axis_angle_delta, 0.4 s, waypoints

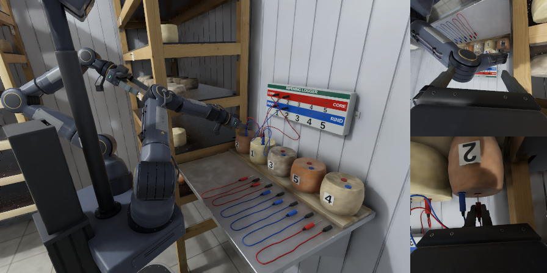R 707 -95 1039, 79 -39 -48, 44 90 0, 11. L 228 105 1292, 52 -63 -57, 77 64 0, 110. Base. Camera -213 -681 1404, 67 65 -36, 68 -73 -5

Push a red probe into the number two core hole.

right position: -0.1 -0.2 -2.4; rotation: 0.72 0.66 -0.21 1.6; gripper: 0.0
left position: 0.2 0.0 0.0; rotation: 0.56 0.33 0.76 0.6
base: 0.0 0.0 0.0
